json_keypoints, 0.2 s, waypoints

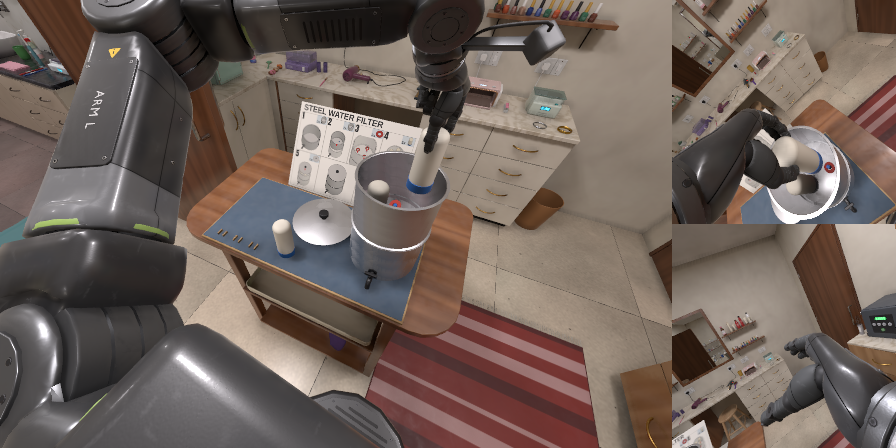R 282 -369 1372, 75 60 -30, 67 -67 32, 96, tips 15 -12 123, 21 106 124, 4 106 125, -13 107 122, -28 104 102. L 507 121 1237, 0 0 -100, -100 9 0, 42, tips 16 -18 124, 25 -74 126, 7 -75 125, -10 -43 56, -22 -42 51. Base. Head 30 48. Camera 60 71 1473, 58 32 -75, 50 -87 2
{"right": {"points": [192.5, -440.7, 1407.7, 243.4, -329.9, 1353.7, 320.7, -408.2, 1390.6], "thumb": [15.0, -12.1, 123.1], "index": [21.1, 105.7, 124.2], "middle": [4.0, 106.4, 125.3], "ring": [-12.5, 106.7, 121.6], "little": [-28.1, 104.4, 102.2]}, "left": {"points": [506.7, 120.8, 1357.5, 475.9, 123.3, 1237.5, 537.3, 117.9, 1237.5], "thumb": [16.0, -17.8, 124.4], "index": [24.6, -74.0, 125.6], "middle": [6.6, -75.0, 125.2], "ring": [-9.9, -42.9, 55.8], "little": [-21.8, -41.6, 50.8]}, "base": [0.0, 0.0, 0.000], "head": [0.522, 0.839]}

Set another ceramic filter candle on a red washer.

{"right": {"points": [192.3, -441.0, 1407.8, 243.4, -330.4, 1353.8, 320.5, -408.7, 1390.9], "thumb": [14.9, -12.0, 123.1], "index": [21.1, 105.6, 124.2], "ring": [-12.6, 106.7, 121.6]}, "left": {"points": [506.5, 119.8, 1288.2, 483.1, 121.8, 1168.1, 530.3, 118.0, 1168.2], "thumb": [17.2, -39.9, 120.1], "index": [23.0, -62.7, 123.5], "middle": [6.3, -63.8, 122.2], "ring": [-10.1, -43.2, 55.6], "little": [-21.4, -41.6, 50.8]}, "base": [-0.2, -0.1, 0.000], "head": [0.514, 0.838]}
